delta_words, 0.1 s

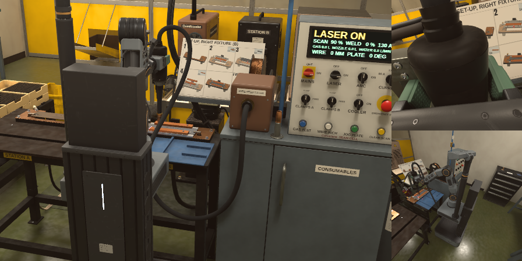R -154 496 2103, 35 -2 93, 94 -1 -35, 72. Base. Camera 870, 1 37 93, 100 -2 0

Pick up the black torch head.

R left 22 up 8 away 2 tipaway 2 ccw 3 close 17
